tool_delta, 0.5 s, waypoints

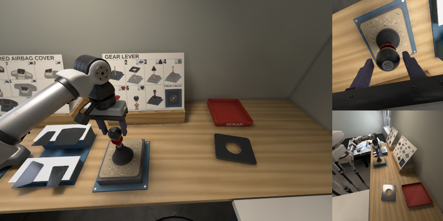R -180 362 326, 0 100 -1, -100 0 8, 60. Base. Camera 575, 0 63 77, 100 0 0

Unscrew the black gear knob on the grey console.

R500500515500499500460 B500500500
